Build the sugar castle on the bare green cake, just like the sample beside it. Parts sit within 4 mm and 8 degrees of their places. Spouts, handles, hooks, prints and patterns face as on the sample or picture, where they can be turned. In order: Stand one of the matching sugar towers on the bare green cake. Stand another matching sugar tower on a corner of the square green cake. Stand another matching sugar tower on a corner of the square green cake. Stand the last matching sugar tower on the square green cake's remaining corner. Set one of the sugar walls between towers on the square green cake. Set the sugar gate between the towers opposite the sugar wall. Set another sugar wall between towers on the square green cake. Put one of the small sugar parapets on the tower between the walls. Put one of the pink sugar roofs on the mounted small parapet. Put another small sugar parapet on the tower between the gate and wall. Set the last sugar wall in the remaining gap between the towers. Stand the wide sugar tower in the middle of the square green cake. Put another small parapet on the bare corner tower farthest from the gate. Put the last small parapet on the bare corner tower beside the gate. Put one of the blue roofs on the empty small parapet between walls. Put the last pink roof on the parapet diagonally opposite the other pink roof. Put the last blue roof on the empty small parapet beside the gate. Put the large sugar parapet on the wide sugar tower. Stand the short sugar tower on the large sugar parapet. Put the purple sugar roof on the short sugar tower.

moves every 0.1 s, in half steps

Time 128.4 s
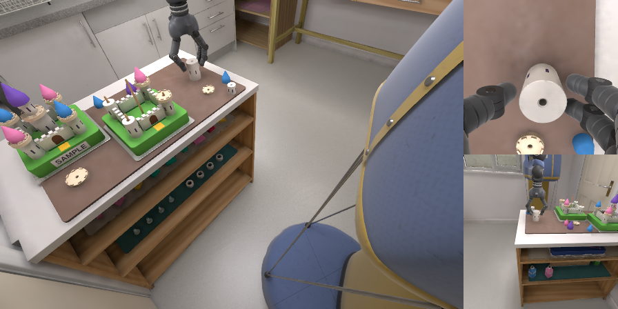C552 R452606451499600500579500562053t500461677i515537678m485537678e548469473

hold
hold
hold
R501494498
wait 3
Rt500505500i500495500m500495500
hold
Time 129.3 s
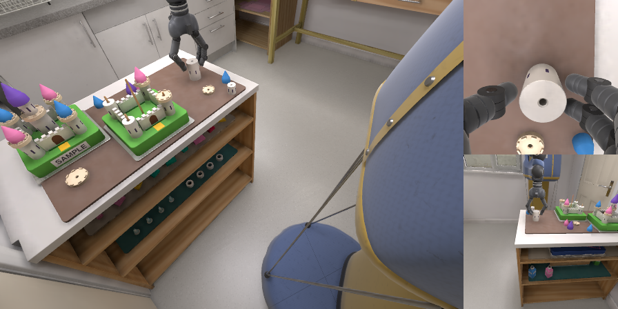C552 R452606452499600500579500562049t500464677i515535678m485535678e548469473

Rt500505500i500495500m500495500
Rt500505500i500495500m500495500
Rt500505500i500495500m500499500
Rt500499500i500495500
Rt500501500i500499500m500498500
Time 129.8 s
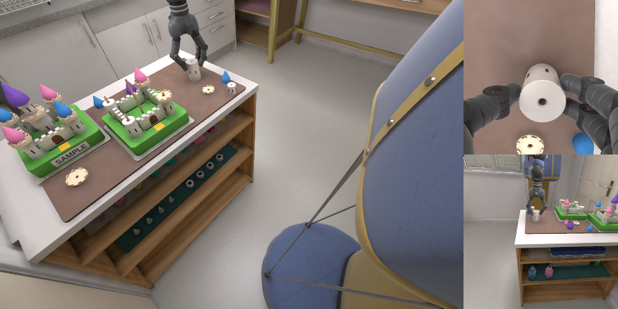C552 R452606452499600500579500562042t500467677i515529678m485533679e548469473

Rt500505499i500497499m500494499
Rt500510497i500495498m500493498
Rt500508498
R501490496t500508498
R501474496i500495499
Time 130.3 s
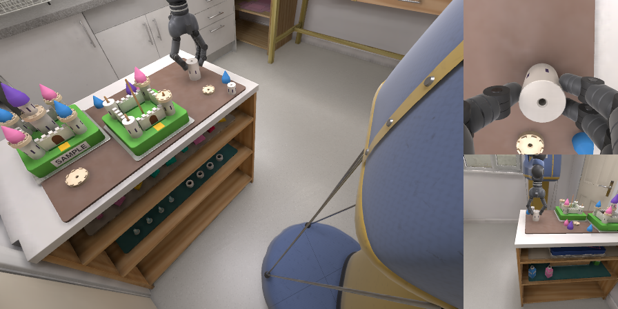C552 R452605451499600500578500562039t500468677i515529678m485531678e548469473

R499448496t500508498m500493499
R500418494500498500500e511460498
R498396489500494500500e511446493
R492386480500490500500t500510497i500493498m500492498
R488388473501490498500t500511497i500492498m500491498
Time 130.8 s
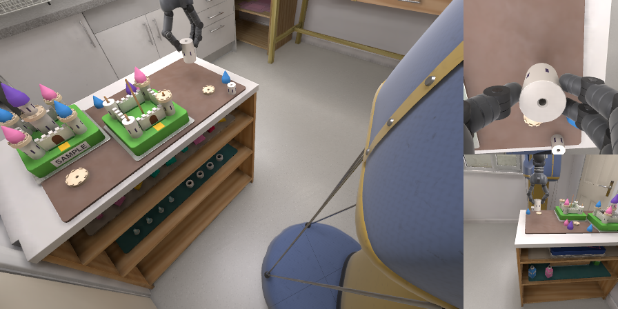C552 R451582449498600500575501566039t500469676i515529678m485531678e552457472

R481392462499488497500
R475400449498488499500
R470410435500488500500e467452472
R464424420501490498500e455454465
R459440410501490498500e444462461
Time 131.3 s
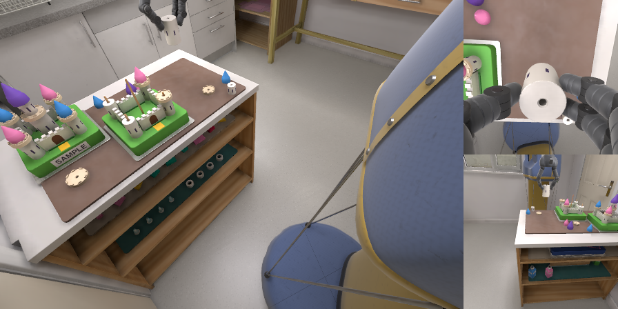C552 R444560433499600500569501573039t500469676i515529678m485531678e546444465

R455458404500488500500
R452474401500488500500
R453486397498490499500
R454492395500490500500
R454494395500488500500e426496451
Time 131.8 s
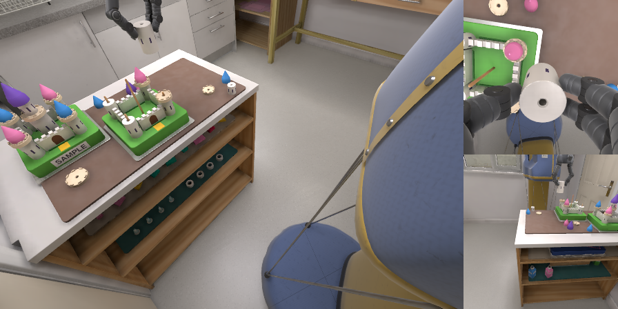C552 R432555407499600501561500579039t500469676i515529678m485531678e529440454

R452498394500488500500e425496447
R453500397500490500500e428500445
R454504400499492502500e432506447
R461506417499494502500
R473512442
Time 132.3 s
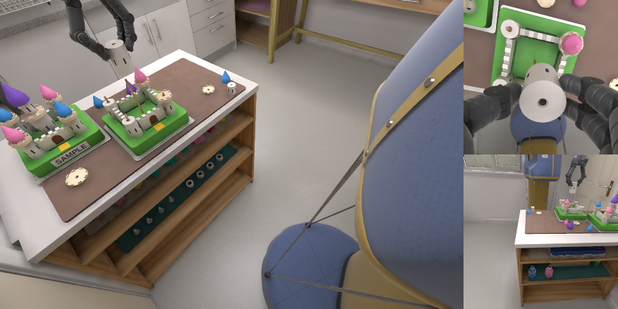C552 R421557383499600501554500584039t500469676i515529678m485531678e511439440

R488514468500498500500
hold
hold
hold
hold
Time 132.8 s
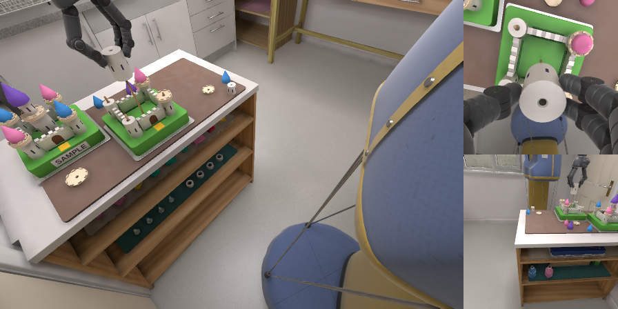C552 R420559381499600500554500584039t500469676i515529678m485531678e508440438

R499500496499498497500
R497506497
R499512497501498498500
R501514498
R501524496
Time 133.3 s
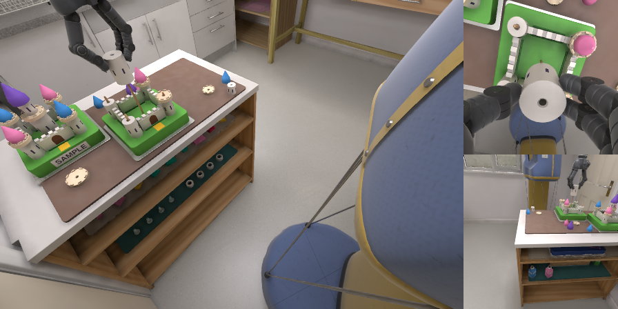C552 R419562381501600500553499585039t500469676i515529678m485531678e506442437

R501536496
R501550496
R501556498
R501558498
R501560496
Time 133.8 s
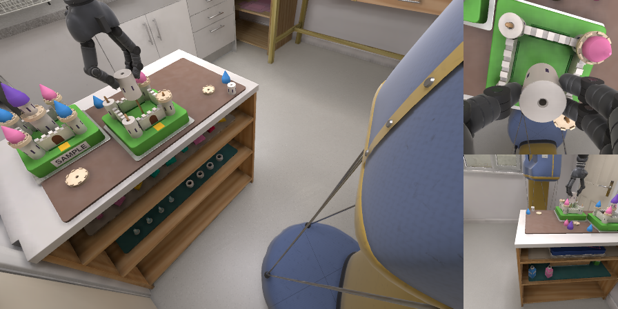C552 R419577381501600500553499585039t500469676i515529678m485531678e503450438

R501560496e484538499
R501560496
R501552498
R501546498
R501532498
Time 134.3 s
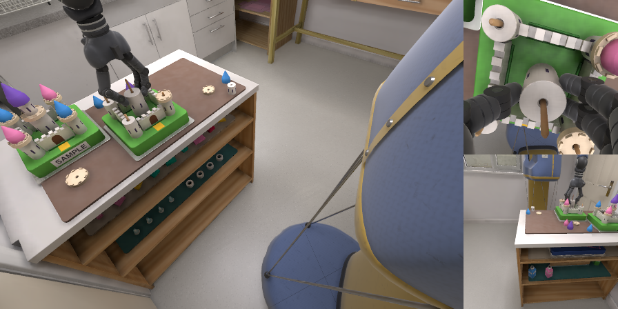C552 R419591381501600500553499585039t500469676i515529678m485531678e500459437

R503520497
R503508497
hold
R501496498
hold
Rt500507498i500494499m500493498
Rt500502500i500498500m500498500
Rt500499500i500501500m500501500
Rt500498500i500502500m500502500
Rt500497500i500503500m500503500
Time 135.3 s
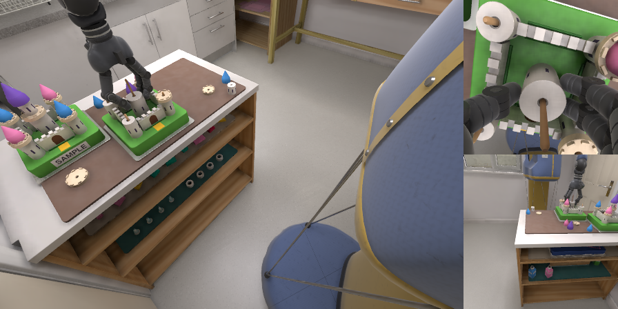C552 R419593381501600500553499585042t500467677i515531678m485533679e499461438

Rt500496500i500504500m500504500
Rt500495500i500506500m500505500
Rm500503500
hold
Rm500500499
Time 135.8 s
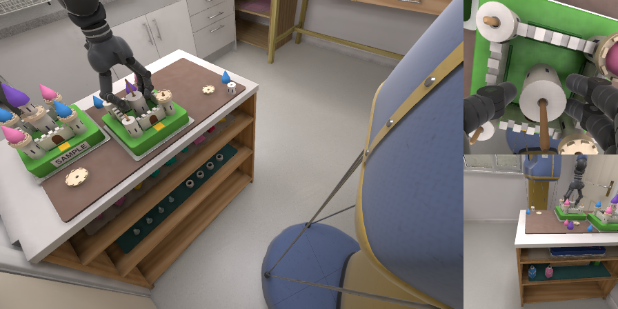C552 R419594381501600500553499585053t500461677i515537678m485538679e499461438

R501496496
R501482496
R501464498
R495436502
R489416507
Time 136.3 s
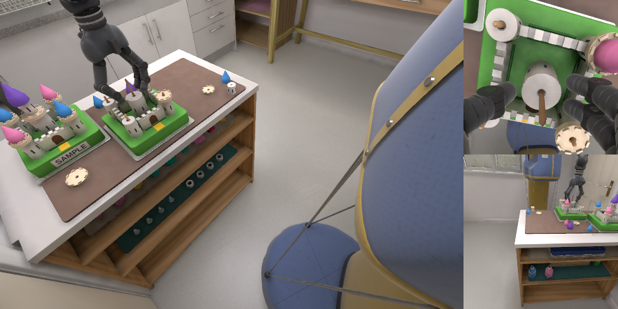C552 R419585381501600500553500585053t500461677i515537678m485537678e501457438

R472414520e506454489
R458434536e497468484
R439462553e486488480
R428488560500500500500e476508477
R428512560e470524477
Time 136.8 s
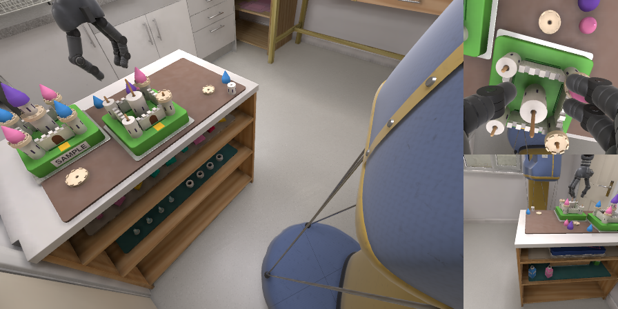C552 R404574393501600500553500585053t500461677i515537678m485537678e500450434

R437534554501500503500e467536478
R446556547
R455572539
R465590528
R474598521
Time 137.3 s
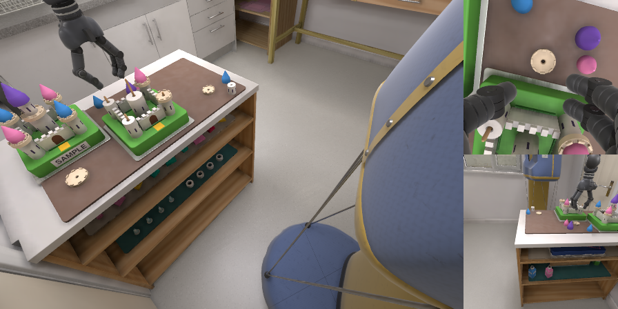C552 R391592404501600499553500585053t500461677i515537678m485537678e491462429

R485604512501500503500
R494598506
R500576500
R501548498
R501520496501500503500
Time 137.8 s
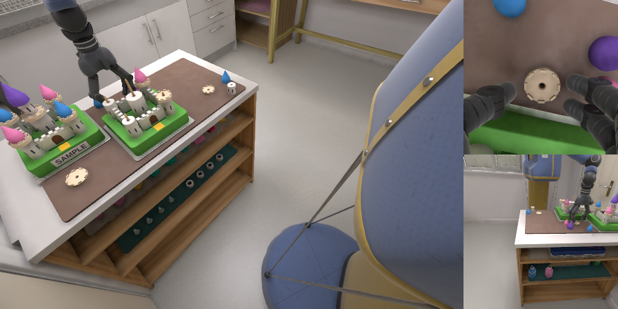C552 R389611406500600500553500585053t500461677i515537678m485537678e487476427

R503506497
hold
hold
hold
hold
R501504496
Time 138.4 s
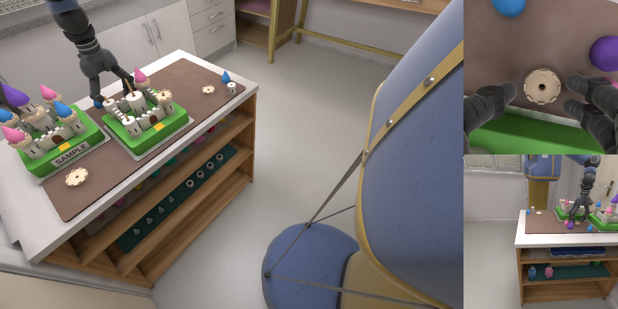C552 R389612406499600500553501585053t500461677i515537678m485537678e488477427

R501510496
R501516496
R501518498
R501516498
R501510498
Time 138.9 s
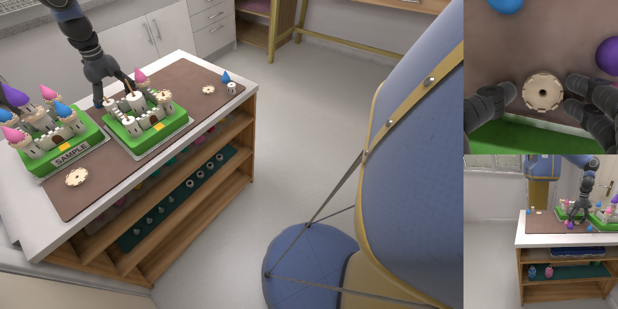C552 R389617406500600500553501585053t500461677i515537678m485537678e487480427

hold
hold
R501498496
hold
R501498498
hold
R503498499
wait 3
Rt500505500i500495500m500495500
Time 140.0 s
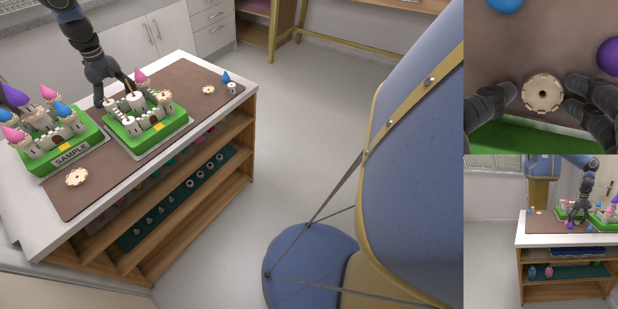C552 R389617406499600500553500585053t500461677i515537678m485537678e487481427

R501498498
Rt500505500i500495500
Rt500505500i500495500m500495500
Rt500505500i500495500
Rt500501500i500495500m500501500
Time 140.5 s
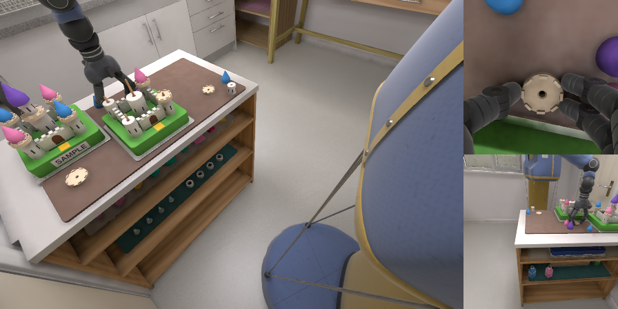C552 R389617406499600500553500585041t500468677i515531678m485532678e487481426

Ri500495500m500501500
Rt500504499i500498499m500497499
Rt500509498i500495499m500493499
Rt500512497i500493498m500491499
R501490496
R501476498i500492498m500492498
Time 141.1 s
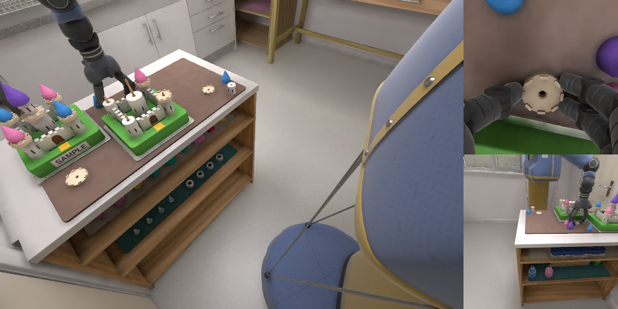C552 R389617406500600500553500585039t500469677i515530678m485532678e487480427

R501450496500502500500m500491498
R502418494500506500500t500507498i500494498m500494498
R504398489500508500500
R507394481500510500500m500493498
R510402472500512500500t500509497
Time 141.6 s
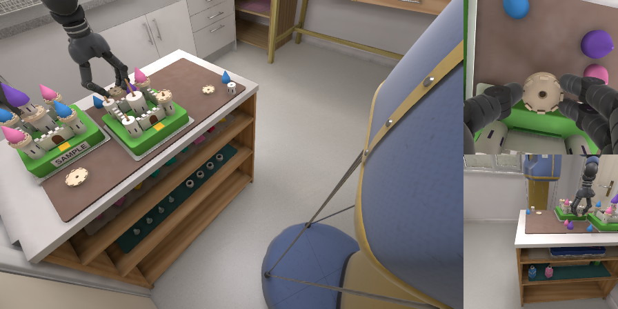C552 R390597404499600500557501582039t500469677i515530678m485532678e490468429

R511414462501512498500t500510497i500493498m500492498e503452491
R513430450501510498500
R515444438501510498500i500492498m500491498
R519462426498510499500t500508498i500494499m500492498
R522482417498510499500t500507498i500495499m500494498
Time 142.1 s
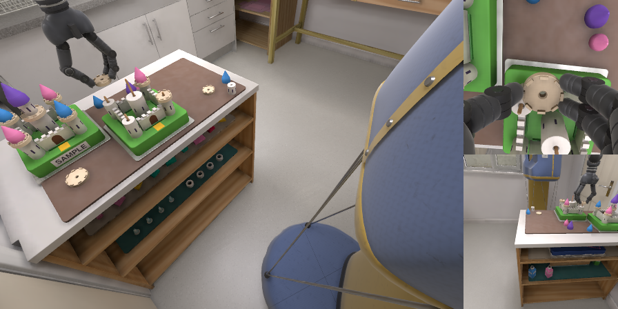C552 R394580391499600500565501576039t500469676i515530678m485532678e492458428

R520502424500508500500t500508498i500494499m500493498
R512516447501504498500t500507499i500494499m500494499
R507518475
Rt500507498
hold
